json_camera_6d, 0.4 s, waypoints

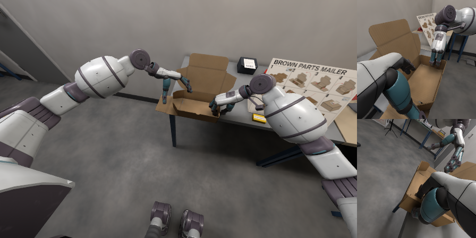R 226 -34 683, -3 53 85, -97 -22 10, 4, tips 22 46 151, 30 69 153, 6 70 151. L -2 -127 650, 27 80 53, -86 45 -24, 119, tips 21 24 146, 30 -135 151, 6 -134 152. Base. Camera 1381, 0 -54 -84
{"right": {"position": [0.226, -0.034, 0.683], "rotation": [-0.241, 0.817, -0.524, -0.970, -0.219, 0.103], "gripper": 0.004, "thumb": [0.022, 0.046, 0.151], "index": [0.030, 0.069, 0.153], "middle": [0.006, 0.070, 0.151]}, "left": {"position": [-0.002, -0.127, 0.650], "rotation": [0.432, 0.389, -0.813, -0.859, 0.453, -0.240], "gripper": 0.119, "thumb": [0.021, 0.024, 0.146], "index": [0.030, -0.135, 0.151], "middle": [0.006, -0.134, 0.152]}, "base": [0.000, 0.000, 0.000]}

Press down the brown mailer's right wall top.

{"right": {"position": [0.226, -0.031, 0.687], "rotation": [-0.240, 0.817, -0.524, -0.970, -0.220, 0.101], "gripper": 0.000, "thumb": [0.022, 0.061, 0.146], "index": [0.030, 0.059, 0.149], "middle": [0.006, 0.065, 0.148]}, "left": {"position": [0.098, -0.140, 0.647], "rotation": [0.186, 0.727, -0.660, -0.981, 0.172, -0.087], "gripper": 0.113, "thumb": [0.021, 0.013, 0.152], "index": [0.030, -0.118, 0.155], "middle": [0.006, -0.117, 0.155]}, "base": [0.000, 0.000, -0.001]}
